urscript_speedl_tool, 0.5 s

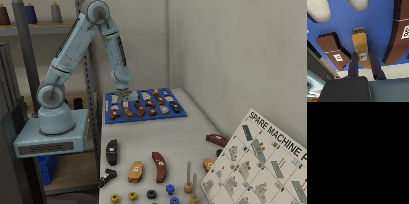R -171 548 1268, 0 100 0, 98 0 17, 23. Base. Camera 1367, -1 37 93, 100 3 0

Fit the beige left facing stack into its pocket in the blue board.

speedl(in_tool([0.001, -0.001, 0.021, 0.00, 0.00, 0.00]), a=5)
rq_move(202)
set_base([0.000, 0.000, 0.000])
